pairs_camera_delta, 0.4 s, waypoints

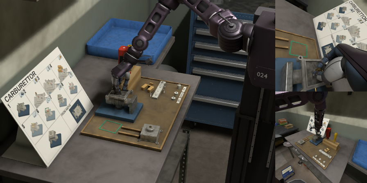R -68 -12 1875, -2 85 52, -84 27 -47, 4, tips 14 27 105, 13 51 105, 6 37 62, -8 33 56, -18 34 50. Base. Camera 2002, 1 -85 -53

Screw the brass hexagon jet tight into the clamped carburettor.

position x=+0 y=+0 z=+0 grip=-4 thumb thumb_x=-12 thumb_y=+5 thumb_z=+0 index index_x=+10 index_y=-4 index_z=+0 middle middle_x=+0 middle_y=+0 middle_z=-1 ring ring_x=+0 ring_y=+0 ring_z=+0 little little_x=+0 little_y=+0 little_z=+0 | base forward=+0 left=+0 turn_left=+0.0
